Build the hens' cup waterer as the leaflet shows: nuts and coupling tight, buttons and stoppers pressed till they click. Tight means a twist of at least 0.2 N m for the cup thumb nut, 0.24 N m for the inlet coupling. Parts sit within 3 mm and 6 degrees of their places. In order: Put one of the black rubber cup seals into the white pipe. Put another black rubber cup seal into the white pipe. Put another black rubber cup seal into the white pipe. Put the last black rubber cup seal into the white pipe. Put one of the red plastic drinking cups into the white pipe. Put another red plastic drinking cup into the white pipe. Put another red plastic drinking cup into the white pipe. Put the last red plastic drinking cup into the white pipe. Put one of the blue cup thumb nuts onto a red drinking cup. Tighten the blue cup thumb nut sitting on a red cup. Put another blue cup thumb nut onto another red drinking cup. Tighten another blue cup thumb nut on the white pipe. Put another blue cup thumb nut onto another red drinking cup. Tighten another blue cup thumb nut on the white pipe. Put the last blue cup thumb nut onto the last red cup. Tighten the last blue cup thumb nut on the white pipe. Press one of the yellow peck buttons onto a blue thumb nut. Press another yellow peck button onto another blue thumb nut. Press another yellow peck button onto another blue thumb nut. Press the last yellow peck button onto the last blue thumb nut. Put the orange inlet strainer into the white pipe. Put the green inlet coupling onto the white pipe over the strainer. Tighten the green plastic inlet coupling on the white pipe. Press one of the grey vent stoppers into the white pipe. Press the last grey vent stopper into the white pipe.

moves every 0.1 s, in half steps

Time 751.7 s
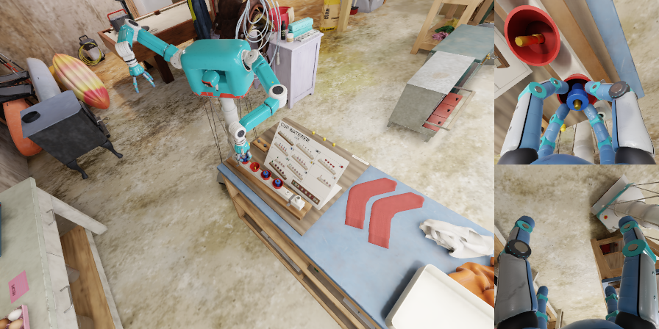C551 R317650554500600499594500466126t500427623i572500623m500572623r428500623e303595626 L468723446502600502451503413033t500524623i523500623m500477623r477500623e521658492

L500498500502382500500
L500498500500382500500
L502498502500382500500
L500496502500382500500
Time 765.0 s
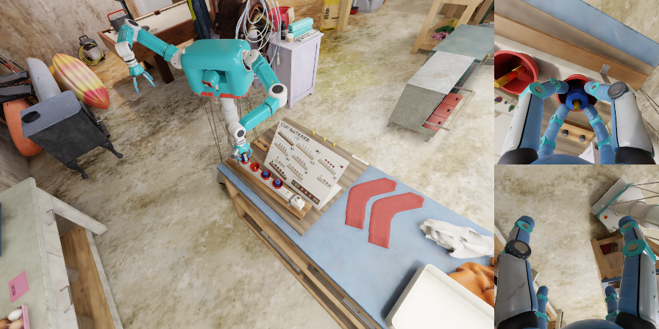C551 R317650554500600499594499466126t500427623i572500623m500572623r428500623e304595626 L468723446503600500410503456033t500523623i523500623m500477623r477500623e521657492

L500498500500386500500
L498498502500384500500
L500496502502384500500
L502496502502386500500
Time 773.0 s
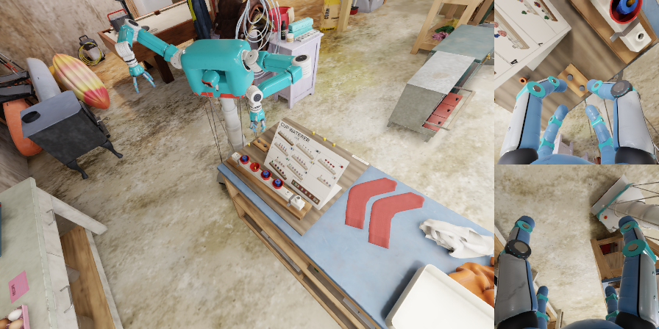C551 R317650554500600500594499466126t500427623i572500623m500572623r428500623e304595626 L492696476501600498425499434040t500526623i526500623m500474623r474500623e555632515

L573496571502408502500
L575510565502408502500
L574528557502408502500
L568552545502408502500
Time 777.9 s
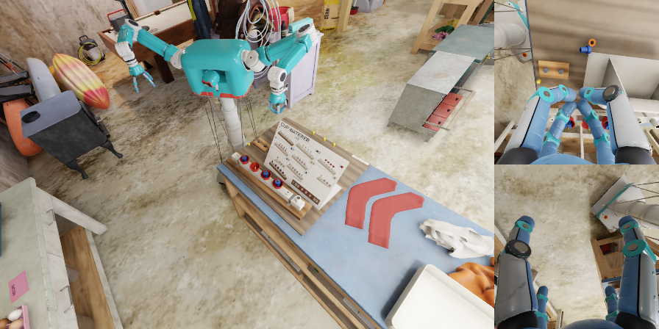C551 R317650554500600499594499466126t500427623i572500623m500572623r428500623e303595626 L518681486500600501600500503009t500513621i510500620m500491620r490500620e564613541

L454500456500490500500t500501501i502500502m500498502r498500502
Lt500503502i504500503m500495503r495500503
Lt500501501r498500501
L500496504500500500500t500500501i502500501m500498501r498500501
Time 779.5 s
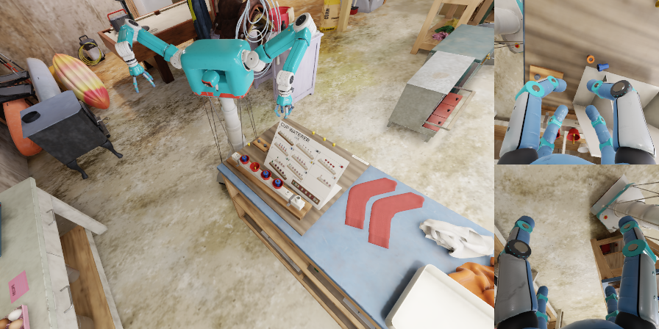C551 R317650554500600499594499466126t500427623i572500623m500572623r428500623e304595626 L530692495497600496598504519040t500527623i527500623m500473623r473500623e562604553

L557574472496488504500
L549576466494488502500
L536580460494488502500
L524582457496488502500
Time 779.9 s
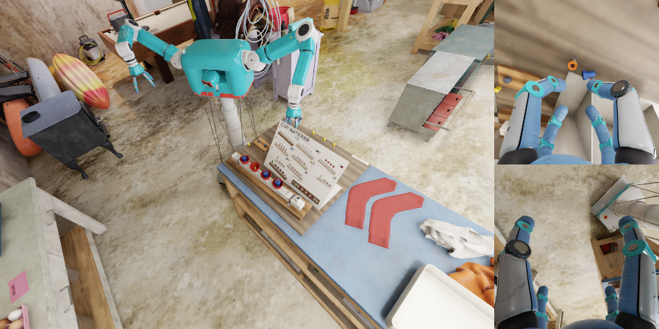C551 R317650554500600499594499466126t500427623i572500623m500572623r428500623e303595626 L542711488495600492595507529040t500527623i527500623m500473623r473500623e564612545

L510582456496490502500
L498578458496490504500
L493562466496492502500
L493542476496494500500
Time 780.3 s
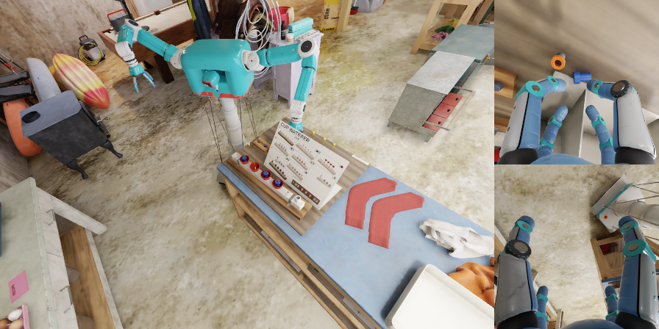C551 R317650554500600499594499466126t500427623i572500623m500572623r428500623e303595626 L543728479493599490593510536040t500527623i527500623m500473623r473500623e565626534

L498520488
L500504498500500500500
hold
hold
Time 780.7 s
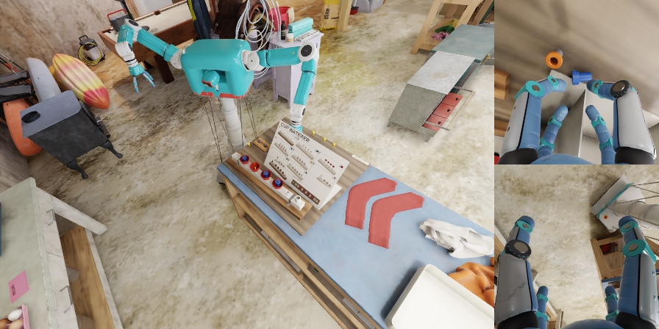C551 R317650554500600499594499466126t500427623i572500623m500572623r428500623e304595626 L543731477493599489593510537040t500527623i527500623m500473623r473500623e565629533

L492500500500494500500t500495500i495500500m500504500r504500500
L486504503500490502500t500487500i488500500m500512500r512500500
L484506505500488502500t500487500i488500500
L484506505500488500500t500494500i492500500m500511500r511500500
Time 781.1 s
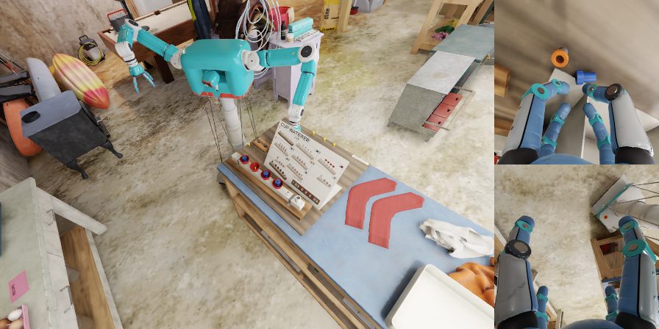C551 R317650554500600499594499466126t500427623i572500623m500572623r428500623e304595626 L540732477493599488590511542023t500517624i519500624m500481624r481500623e565630532

L482506505502488502500t500496500i494500500m500506500r506500500
L482506503502490502500t500497499i496500499m500503499r503500499
L484508503500490502500t500492497i491500496m500507496r507500496
L484512505500488502500t500499500i499500500m500501500r501500500
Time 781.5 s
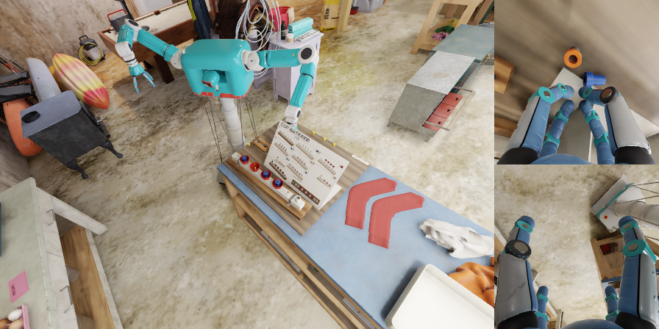C551 R317650554500600499594500466126t500427623i572500623m500572623r428500623e304595626 L537734478493599489586512550011t500512623i513500623m500487622r487500622e565632531

L486520505
L490528502
L496534502e493522482
L500536502t500501500
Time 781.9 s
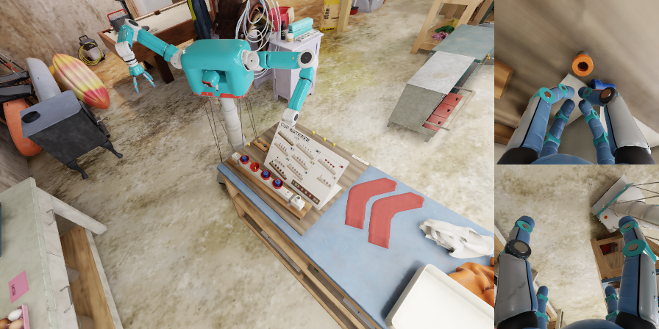C551 R317650554500600499594500466126t500427623i572500623m500572623r428500623e303595626 L534741479493599489584512553012t500512623i513500623m500487623r487500623e564636528

L504530496
L508526494
L512514490
L513502485
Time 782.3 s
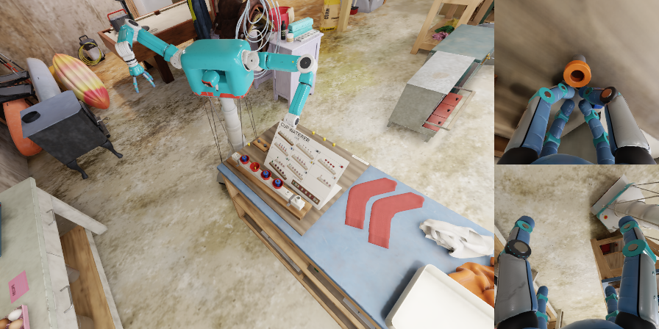C551 R317650554500600499594499466126t500427623i572500623m500572623r428500623e303595626 L535746478493599489584512552013t500513623i513500623m500487623r487500623e563640526

L515498485
L517498485
L520498489
L522496493
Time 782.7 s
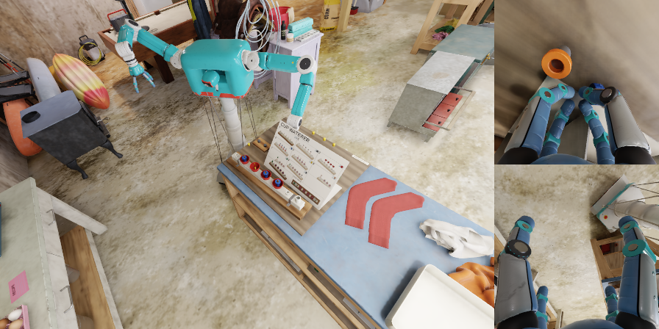C551 R317650554500600499594499466126t500427623i572500623m500572623r428500623e303595626 L539746474493599489584512552013t500513623i513500623m500487623r487500623e563641526

L522496495
L522496497
L520494499
L514488499
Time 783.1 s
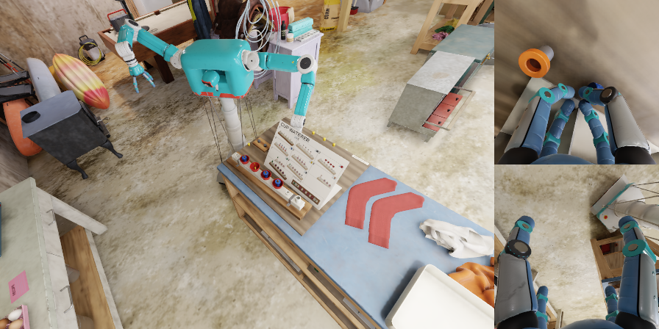C551 R317650554500600499594499466126t500427623i572500623m500572623r428500623e303595626 L544746473493599489584512553013t500513623i513500623m500487623r487500623e564640526

L506474500502506494500
L502462500506512490500
L510454496508516490500
L522450491508516490500
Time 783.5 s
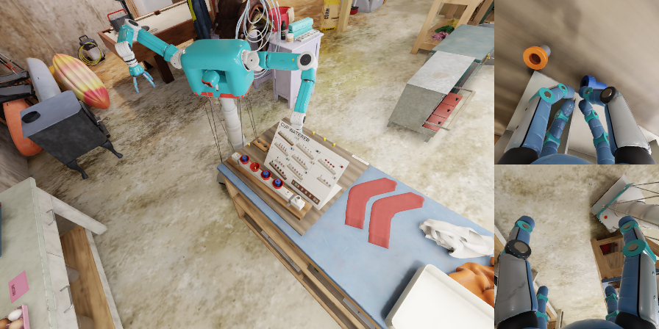C551 R317650554500600499594499466126t500427623i572500623m500572623r428500623e304595626 L546739473498600493589505546013t500513623i513500623m500487623r487500623e564636527

L528454489508514490500
L524462491508514490500
L514478495506510494500
L506492498
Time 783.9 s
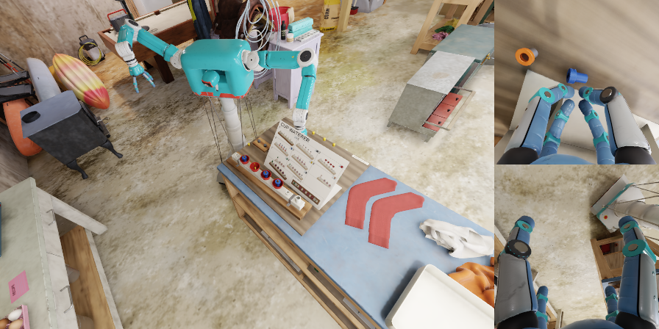C551 R317650554500600499594500466126t500427623i572500623m500572623r428500623e304595626 L551731471504600498593497537013t500513623i513500623m500487623r487500623e564634527

hold
hold
L496498506500516500500t500504500i504500500m500496500r496500500
L494498510500532500500t500512500i512500500m500488500r488500500
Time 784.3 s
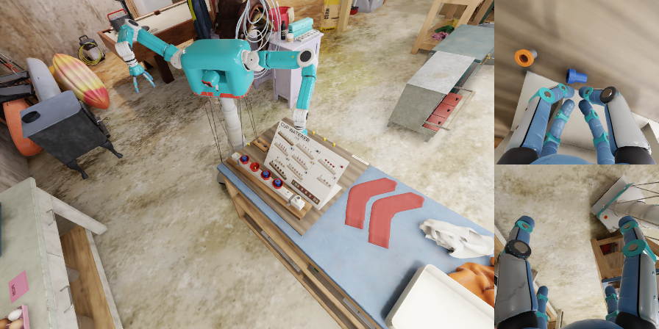C551 R317650554500600499594500466126t500427623i572500623m500572623r428500623e304595626 L551731471504600498595497532014t500514623i514500623m500487623r487500623e564634528

L494498510500536500500t500513500i514500500m500486500r486500500
L494498510500534500500t500510500i511500500
L496498506500522500500
hold
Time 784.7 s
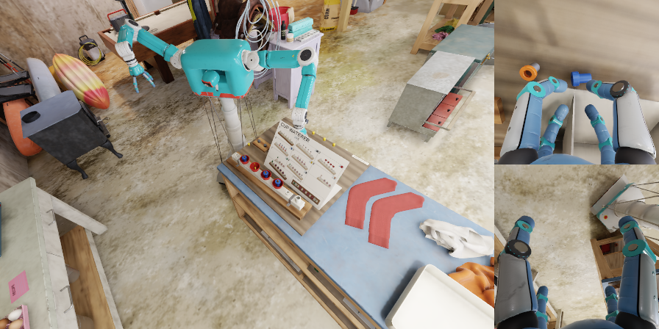C551 R317650554500600499594499466126t500427623i572500623m500572623r428500623e304595626 L550731473504600497599497510039t500526623i526500623m500474623r474500623e564633529

hold
hold
hold
L502500502
L500512502
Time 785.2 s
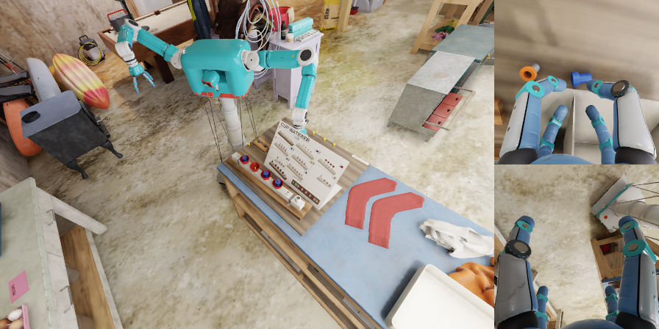C551 R317650554500600499594499466126t500427623i572500623m500572623r428500623e304595626 L550732473503600497599497509041t500527623i527500623m500473623r473500623e564633529

L500526502
L500534500
L502536500
L500538500
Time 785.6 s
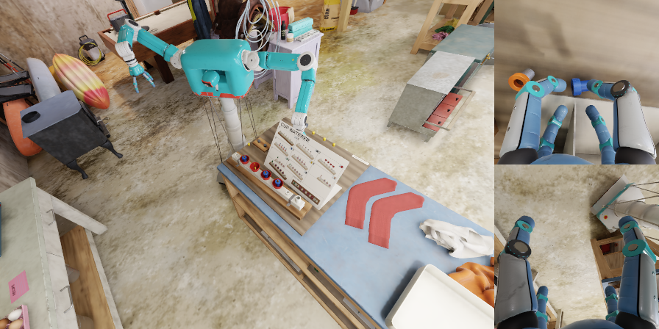C551 R317650554500600499594499466126t500427623i572500623m500572623r428500623e303595626 L550740473503600497600497509041t500527623i527500623m500473623r473500623e563637526

L500538500
L500534502
L500528500
L500516500
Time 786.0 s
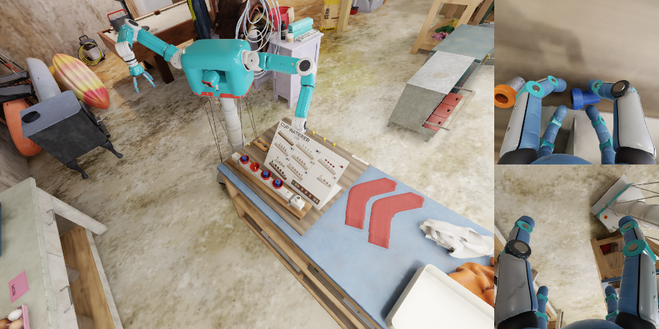C551 R317650554500600499594499466126t500427623i572500623m500572623r428500623e303595626 L550747473503600497600497509041t500527623i527500623m500473623r473500623e563643524

hold
hold
hold
Lt500491500i491500500m500509500r509500500
Lt500488500i487500500m500513500r512500500
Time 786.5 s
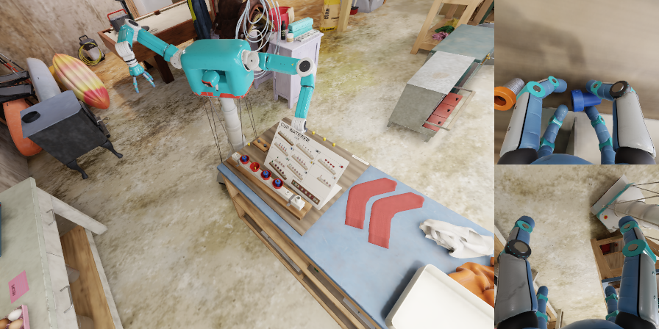C551 R317650554500600499594499466126t500427623i572500623m500572623r428500623e303595626 L550748473503600497600497509034t500523623i524500624m500476624r476500623e562643524

Lt500487500i487500500m500513500r512500500
Lt500498499i496500499m500504499r503500499
Lt500496497i494500496m500505496r507500496
Lm500505496r508500495
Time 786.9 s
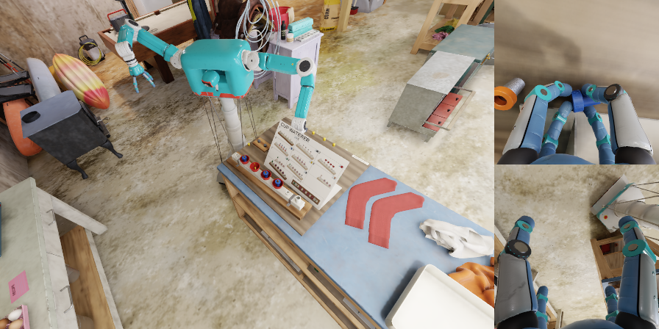C551 R317650554500600499594499466126t500427623i572500623m500572623r428500623e304595626 L550748473503600497600497509021t500518623i517500623m500483622r480500623e562643524

Li495500497m500504497
Li496500498m500502499
L500492502
L500482502
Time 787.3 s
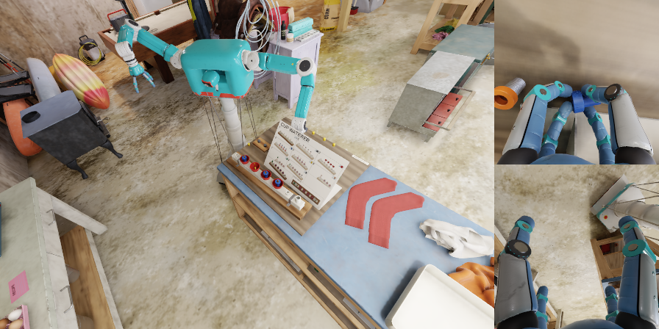C551 R317650554500600499594500466126t500427623i572500623m500572623r428500623e304595626 L550747473503600497600497509021t500518623i517500622m500484622r480500623e563643524

L500472500
L500468500
L500468500
L500472502
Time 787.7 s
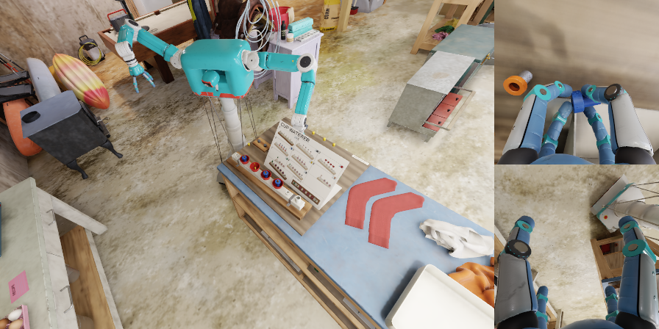C551 R317650554500600499594500466126t500427623i572500623m500572623r428500623e304595626 L549741473503600497599497510021t500517623i517500622m500484622r480500623e563639526

L502480502
L500490500
hold
Lt500496498i496501499m499501500r508501497
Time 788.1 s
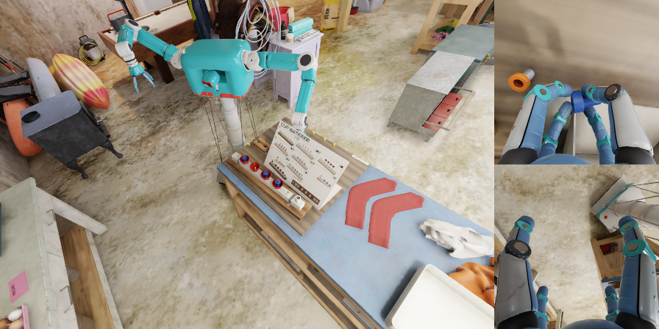C551 R317650554500600499594500466126t500427623i572500623m500572623r428500623e304595626 L550739473503600497599497509021t500517623i517500622m500484622r480500623e564637527

Li496501499m499501500r508501497
L500484502500498504500i496501499m499501500r508501497
L502462502501494514500i496501498m499502499r508501497
L498438510503490526500t500495498i496501498m499502499r508501497
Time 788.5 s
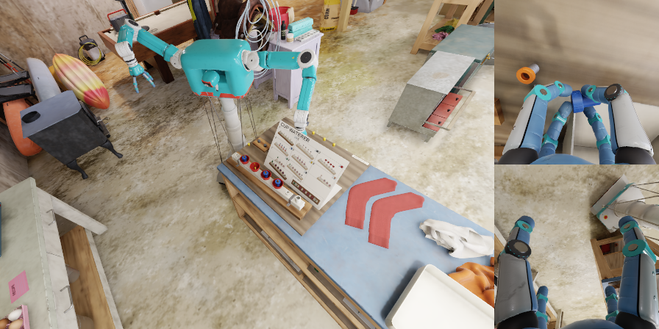C551 R317650554500600499594499466126t500427623i572500623m500572623r428500623e304595626 L549734473496600498599504513021t500517622i517500623m500483622r480500623e564635528

L491418520508486540500i495501498m499503499r508501497
L477416537510484548500i495502498m499503499r509501496
L464432557512482550500i495502498m499503499r509502496
L453456572514482549500i495502498m499503499r509502496
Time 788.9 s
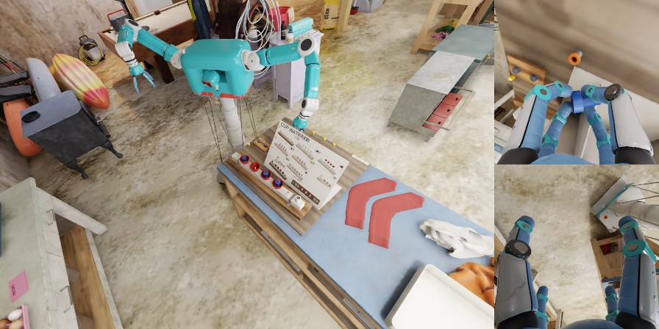C551 R317650554500600499594500466126t500427623i572500623m500572623r428500623e304595626 L543718483463593502590535527020t500517622i517500623m500484622r481500623e566623536

L447480580516484549500i495502498m499502499r509502496
L445502582516484549500i495502497m499502499r509502496
L447518580518484549500i495502497m499502499r509502496
L451536576520486549500i495502498m499502500r508502497
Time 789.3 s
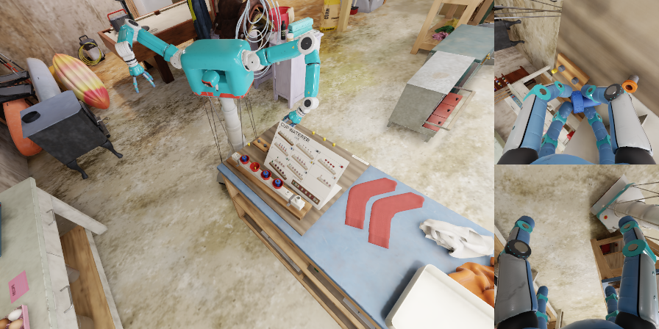C551 R317650554500600499594500466126t500427623i572500623m500572623r428500623e304595626 L530719501432573507568560543020t500517622i517500622m500484622r481500623e566620540

L455556568522488547500i496502498m499502499r509502496
L462572558522490547500t500495497i496502498m498502499r509502496
L470582545522490547500i496502498m498502499r509502496e501622466
L477576535522492541500i496502498m498502499r509502496
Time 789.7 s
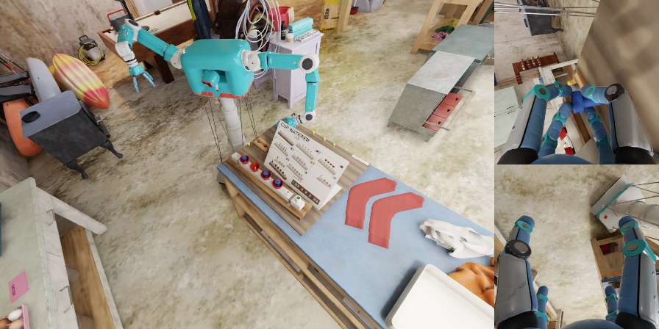C551 R317650554500600499594499466126t500427623i572500623m500572623r428500623e303595626 L522735513410543510540570559020t500517622i517500622m500483622r481500623e568641534

L483558523515496531500t500495498i496502499m498502500r509502497
L489536516511498518500i496502498m498502499r509502496
L494514508i496502498m498502499r509502496
Li496502498m498502499r509502496
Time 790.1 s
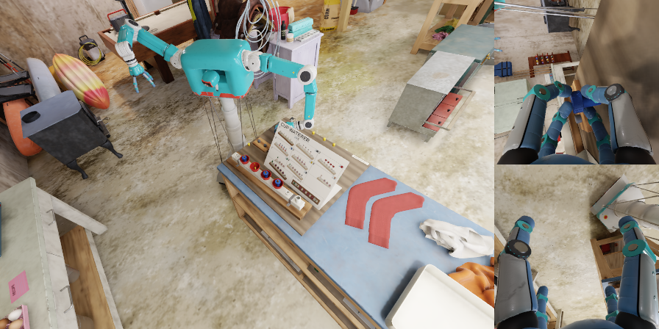C551 R317650554500600499594499466126t500427623i572500623m500572623r428500623e303595626 L520742516406532511531570564020t500517622i517500622m500483622r481500623e566656532

Li496502499m498502499r509502496
Li496502499m498502500r509502496
L500498500i496502499m498501500r509502496
L500502500i496502498m498502499r509502496
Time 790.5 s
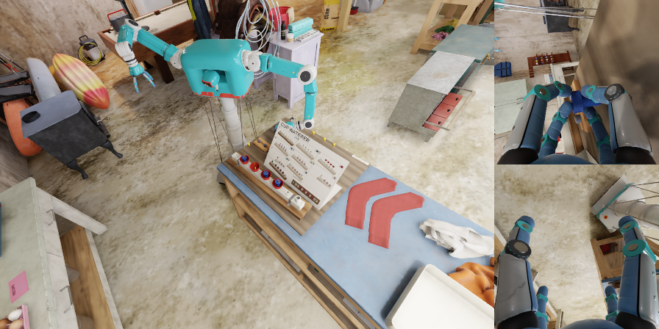C551 R317650554500600499594499466126t500427623i572500623m500572623r428500623e303595626 L520742516406532511531570564021t500517622i517500622m500483623r481500623e566655532

L500504500i496502498m498502499r509502496
L500504500i496502498m498502499r509502496
L500504500i496502499m498501500r509502496
L500504500i496502499m498501500r509502496
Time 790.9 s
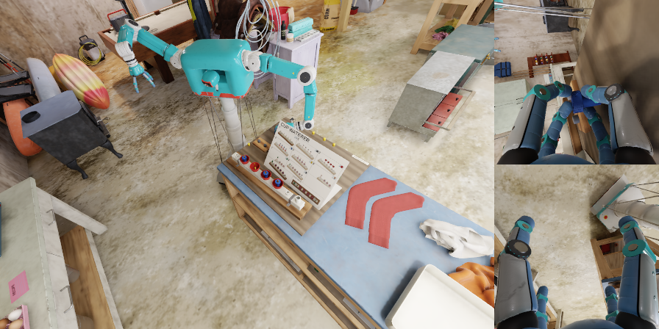C551 R317650554500600499594499466126t500427623i572500623m500572623r428500623e303595626 L520743516406532511531570564021t500517622i517500622m500483622r481500623e565657532

L500506500i496502499m498502499r509502496
L500506502i496502498m498502499r509502496
L500504502i496502498m498502499r509502496
L500498500i496502498m498502499r509502496
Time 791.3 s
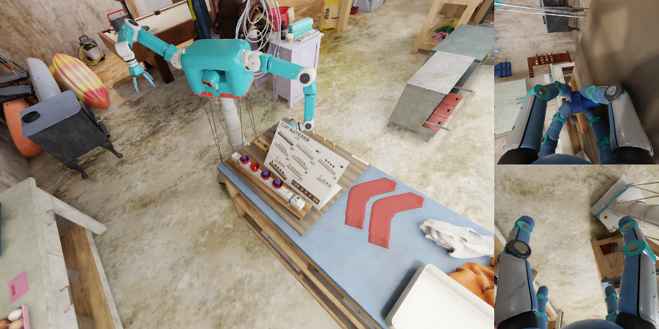C551 R317650554500600499594499466126t500427623i572500623m500572623r428500623e303595626 L520744516406532511531570564021t500517622i518500623m500483622r481500622e565658532

L500496500500500500500i495502498m498502499r509502496
Li495502498m498502499r509502496
L500498502i496502498m498502499r509502496
Li496503498m498502499r509502496
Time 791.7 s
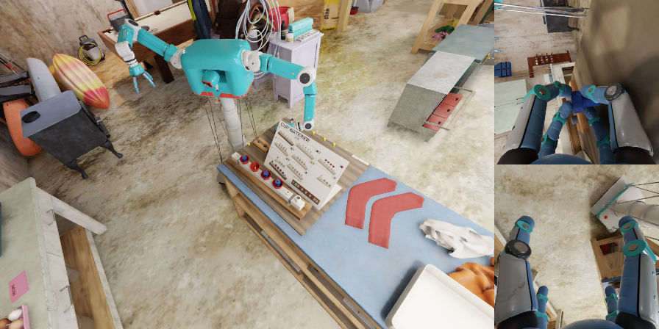C551 R317650554500600499594499466126t500427623i572500623m500572623r428500623e303595626 L520744516406532511531570564020t500517622i517500622m500483622r481500622e565658532

Li496503498m498502499r509502496
Lt500497499i497502499m499501500r506501498
Lt500499500i499500500m499500500r501500500
Lt500501500i501500500m500499500r499500500
Lt500502500i503500500m500497500r498500500
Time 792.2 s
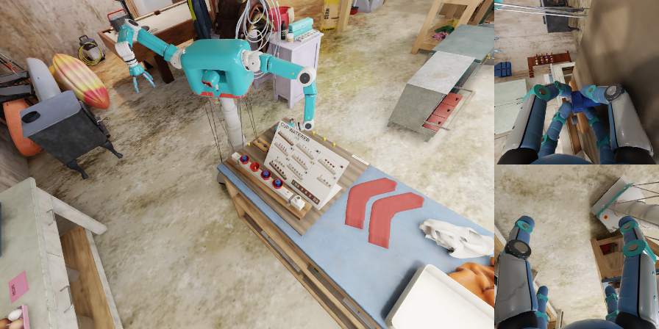C551 R317650554500600499594499466126t500427623i572500623m500572623r428500623e303595626 L520744516406532511531570564022t500518623i518500622m500483622r479500623e565658532

Lt500504500i504500500m500496500r497500500
Lt500506500i506500500m500494500r495500500
Lt500506500i506500500m500494500r494500500
Lt500507501i505500501m500495501r497500500
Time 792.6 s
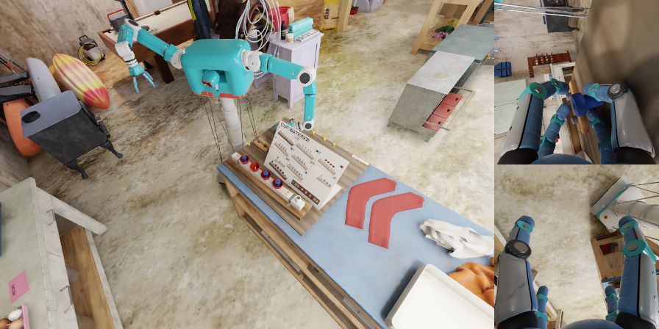C551 R317650554500600499594499466126t500427623i572500623m500572623r428500623e303595626 L520744515406532511531570564031t500522622i523500622m500478622r475500623e565658532

L502500502t500507501
hold
L508500502t500506501
L520502501m500499500
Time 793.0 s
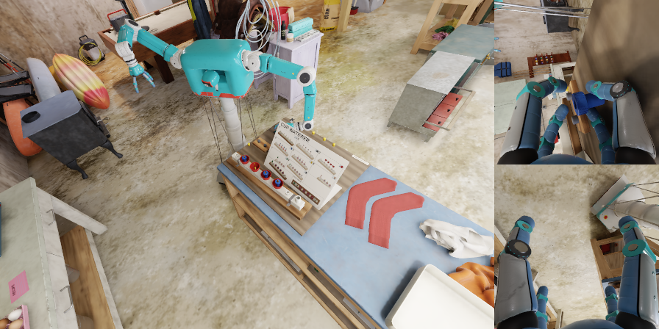C551 R317650554500600499594499466126t500427623i572500623m500572623r428500623e303595626 L520744515406532511531570564038t500526623i526500623m500475623r474500623e565658532

L532502499
L538502498
L540502498
L538502496
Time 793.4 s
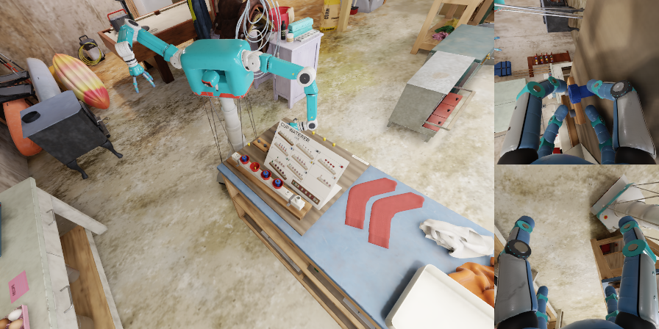C551 R317650554500600499594499466126t500427623i572500623m500572623r428500623e303595626 L526744515406532511531570564040t500527623i526500623m500474623r474500623e565659532

L532502497
L520502499
L508502502
Lt500502500
hold
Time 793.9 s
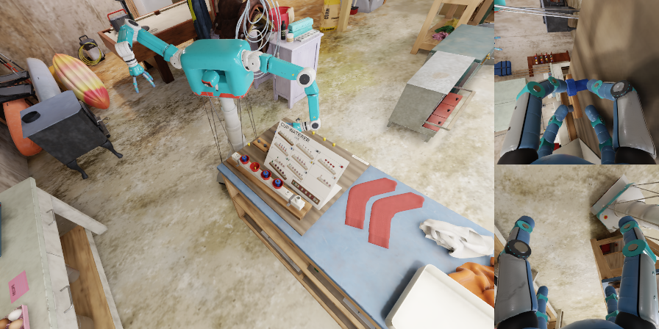C551 R317650554500600499594499466126t500427623i572500623m500572623r428500623e303595626 L530743514406532511531570565040t500527623i526500623m500474623r474500623e565660532

L504498502492502500500
L506488504478508497500
L506474504458514492500
L504458506435524489500t500499500
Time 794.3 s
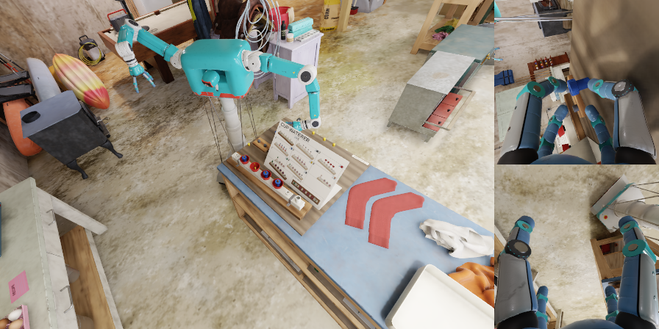C551 R318650554500600499594500466126t500427623i572500623m500572623r428500623e303595626 L531741515408537511537578550041t500529623i526500623m500474623r474500623e567654534

L502448508423534485500t500498500
L502440504419540481500
L500436498419544481500t500498500
L494440492423550481500
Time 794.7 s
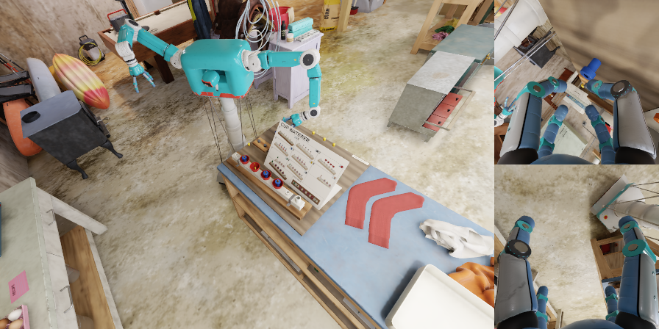C551 R317650554500600499594500466126t500427623i572500623m500572623r428500623e304595626 L531729515417554510553584486039t500527623i526500623m500474623r474500623e568634538

L487448483425554481500
L481460473427556483500
L477472467431560483500
L477484467435562481500
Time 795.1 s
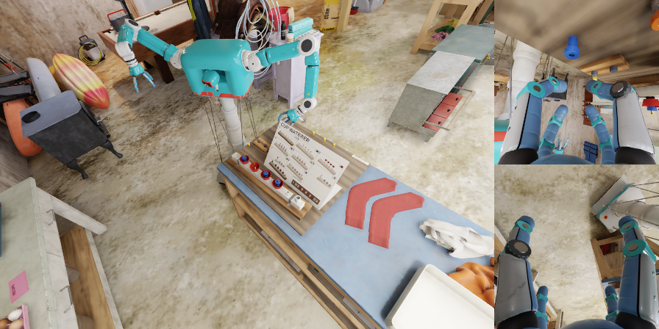C551 R317650554500600499594500466126t500427623i572500623m500572623r428500623e304595626 L528721509429570509541552425039t500526623i526500623m500474623r474500623e566620540

L479492469437564481500
L481496475441568480500
L481500477445572478500
L477504475449574478500
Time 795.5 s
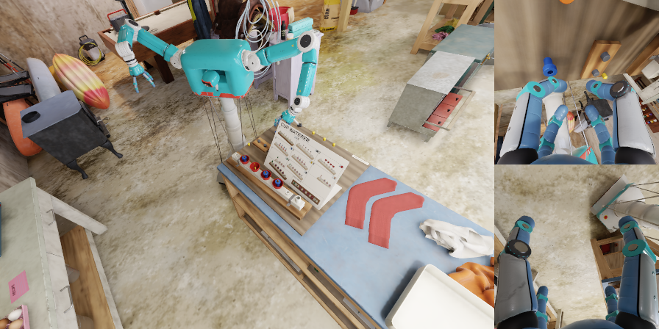C551 R317650554500600499594500466126t500427623i572500623m500572623r428500623e304595626 L524721503446584508498507400039t500526623i526500623m500474623r474500623e565618540

L475510477453576478500
L477514487457578478500
L484518501461580478500
L491522516465582475500
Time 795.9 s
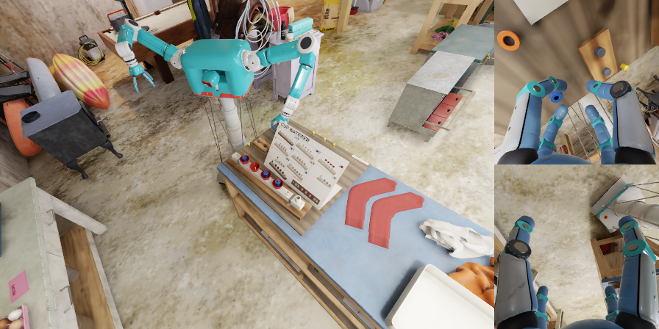C551 R317650554500600499594499466126t500427623i572500623m500572623r428500623e303595626 L519725500464593506441482422039t500526623i526500623m500474623r474500623e566621538

L497526532469584475500
L504528544473586475500
L508526548477588475500
L508522546483588475500
